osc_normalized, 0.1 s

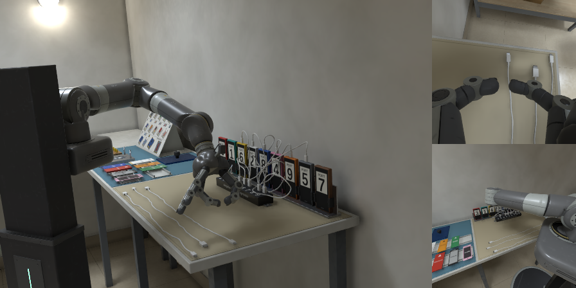R 179 -458 90, -42 -49 -76, -82 57 9, 14, tips 0 -20 157, 30 125 157, 0 17 160, -30 125 157. Base. Camera -991 -1081 537, 86 47 -19, 46 -88 -7

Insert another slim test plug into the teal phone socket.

[-0.060, -0.031, -0.065, 0.001, 0.027, 0.022, 0.82, 0.000, 0.000, 0.000, 0.000, 0.000, 0.000, 0.000, 0.000, 0.000, 0.000, 0.000, 0.000, 0.000, 0.000, 0.000]
